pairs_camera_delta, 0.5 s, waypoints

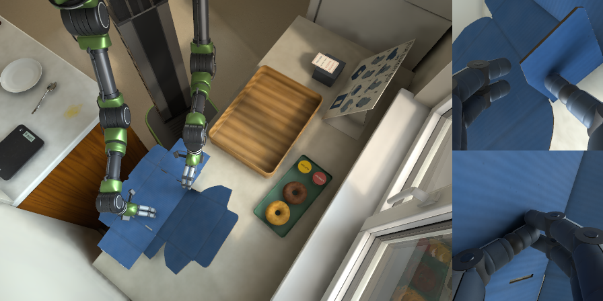R -323 276 1309, 71 30 63, 70 -22 -68, 0, tips 0 2 141, 12 6 147, -12 6 147. L -156 140 1258, -20 96 20, 17 -16 97, 31, tips 0 25 146, 12 -24 147, -12 -24 147. Base. Camera 2120, -3 -37 -93

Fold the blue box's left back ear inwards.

R: position x=+2 y=+3 z=+8 rotation rx=+2.4 ry=-4.0 rz=-7.2 thumb thumb_x=+0 thumb_y=-4 thumb_z=+2 index index_x=+0 index_y=-5 index_z=-2 middle middle_x=+0 middle_y=-6 middle_z=-2 | L: position x=-13 y=+63 z=-2 rotation rx=+0.1 ry=-0.1 rz=+0.1 grip=+6 thumb thumb_x=+0 thumb_y=+5 thumb_z=+1 index index_x=+0 index_y=-1 index_z=+0 middle middle_x=+0 middle_y=-1 middle_z=+0 | base forward=+0 left=+0 turn_left=+0.0
